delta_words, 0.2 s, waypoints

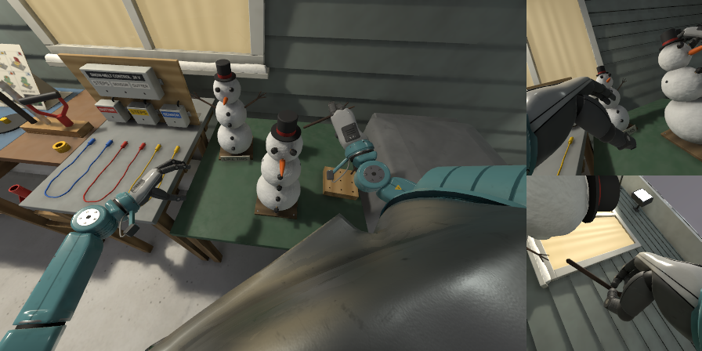R 209 314 459, 5 27 96, -44 -86 27, 0, tips 18 36 106, 19 53 108, 6 45 63. L -252 464 310, 64 65 41, -13 62 -77, 85, tips 15 3 125, 21 -97 125, 4 -96 125. Base. Head -33 54. Camera 703, 0 81 59, 100 0 0

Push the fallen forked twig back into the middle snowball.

R right 8 down 28 near 30 tipaway 7 ccw 1 tipright 5 open 1t501504498i501495497m500500500 L right 0 open 1t499500500i500499500m500500500 E501500
